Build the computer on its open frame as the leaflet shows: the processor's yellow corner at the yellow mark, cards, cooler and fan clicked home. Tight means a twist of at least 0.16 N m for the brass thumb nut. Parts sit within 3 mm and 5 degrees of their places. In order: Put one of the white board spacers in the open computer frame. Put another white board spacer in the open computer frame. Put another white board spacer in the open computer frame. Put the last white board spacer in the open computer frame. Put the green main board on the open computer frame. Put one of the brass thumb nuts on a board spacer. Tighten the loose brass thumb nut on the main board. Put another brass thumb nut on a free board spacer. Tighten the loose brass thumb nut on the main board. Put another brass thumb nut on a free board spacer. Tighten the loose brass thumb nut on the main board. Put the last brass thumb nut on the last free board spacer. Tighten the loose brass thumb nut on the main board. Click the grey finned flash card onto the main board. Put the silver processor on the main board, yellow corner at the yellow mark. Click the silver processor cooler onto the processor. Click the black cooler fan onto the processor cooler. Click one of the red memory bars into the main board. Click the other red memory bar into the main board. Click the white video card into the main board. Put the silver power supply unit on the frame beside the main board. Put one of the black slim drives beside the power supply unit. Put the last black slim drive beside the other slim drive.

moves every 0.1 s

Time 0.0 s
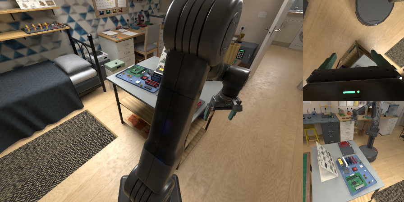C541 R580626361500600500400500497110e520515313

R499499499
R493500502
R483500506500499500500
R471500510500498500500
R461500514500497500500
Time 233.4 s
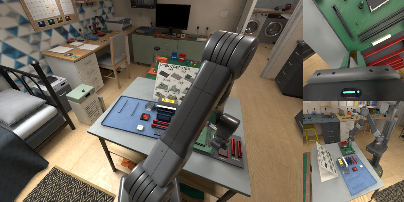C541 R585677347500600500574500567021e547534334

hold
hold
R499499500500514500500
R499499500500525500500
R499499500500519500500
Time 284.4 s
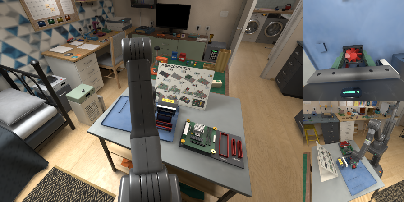C541 R497684413500600500535500594057e487546366

R500490499
R500479499
R501467499
R502459499
R510453495
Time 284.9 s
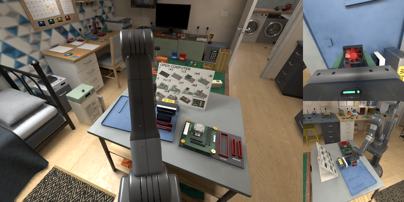C541 R498669412500600500535500594057e488538358

R522454491
R537467485
R548483481
R554495478500501500500
R555501477
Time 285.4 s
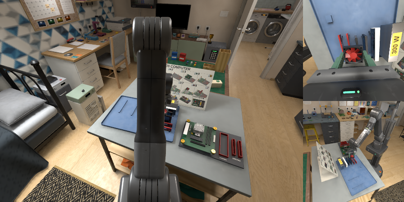C541 R521657403499600500536500593057e500528346

R555503477500501499500
R555504478
R555504478499501499500
R555504478
R554504478500501499500
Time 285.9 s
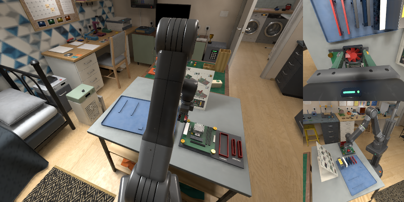C541 R551659392499600500537500593057e516528344

R552503478
R546503480
R538503484500501500500
R527505489
R517506492
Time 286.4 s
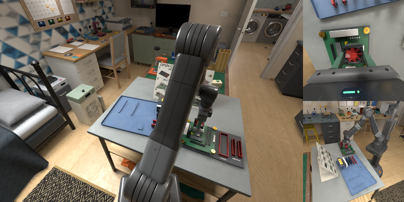C541 R572662383499600500538500592057e530531342

R507504496
hold
R499499499
hold
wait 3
R498499500
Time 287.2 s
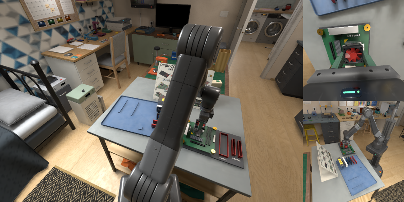C541 R573663383499600500538500592057e531532342

hold
hold
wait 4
R499504498
R499509498
R499508499500500499500
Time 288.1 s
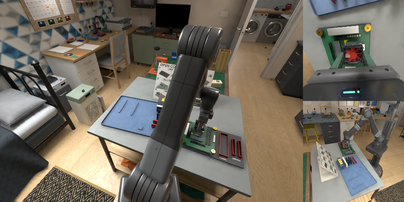C541 R573665383499600500538500592057e532533344

R499505499
R499504499
R499504499
R499502499
hold
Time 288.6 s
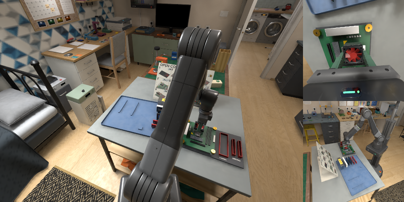C541 R573668383500600500538500592057e532534345

R499500499
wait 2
R499503499
R499505499
R499508499
R499510499
R499510499
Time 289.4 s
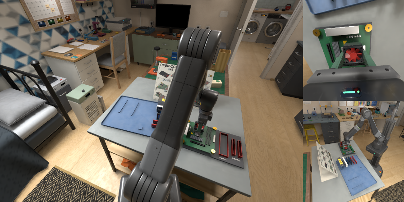C541 R573668383500600500538500592057e533535346

hold
hold
R499507499
R499505499
R499501499
R499498499
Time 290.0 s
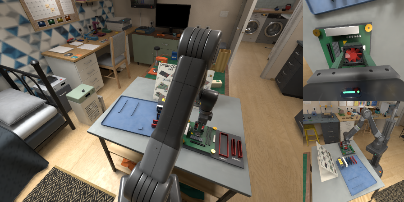C541 R573668383500600500538500592057e533535345

R499497499
hold
hold
R499498499
R499500499
hold
hold
R499500499500500500511
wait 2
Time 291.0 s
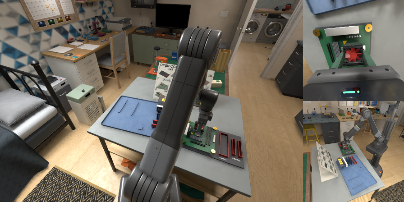C541 R573668383500600500538500592063e533535345

hold
hold
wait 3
R497488499
R493477500
R480476502500499500500
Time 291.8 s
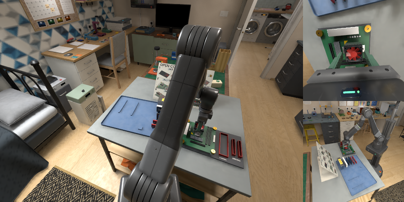C541 R572663383500600500538500592068e530532343

R465483504500498500500
R451493506500497500500
R442502507500497500500
R438506508500497500500
R438506507500497500500
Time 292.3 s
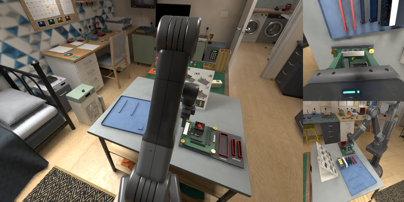C541 R546661387500600500534500594068e515527342

R439505507500497500500
R441507507500497501500
R450513506501497501500
R462519504
R478522502500499501500
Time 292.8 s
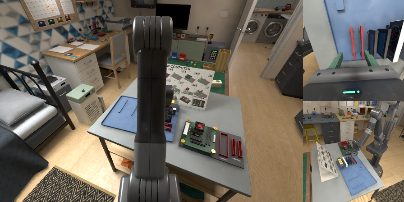C541 R518667390501600500529500596068e500528347

R492520501
R499512500
hold
hold
hold
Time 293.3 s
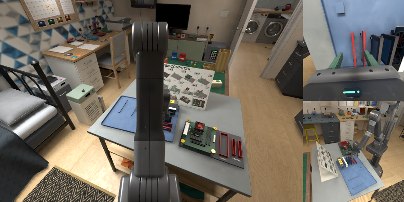C541 R515673391500600500529500596068e499532351

hold
hold
hold
R500500499
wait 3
R500499499500500500460
R500499499500500500460
R500499500500500500460
hold
R500500499501500500464
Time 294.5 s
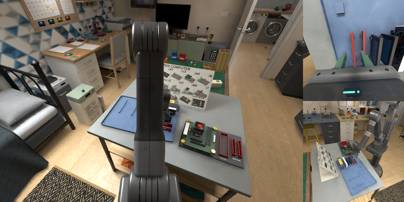C541 R515673391500600500529501596034e499532351

hold
hold
hold
hold
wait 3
R501507499
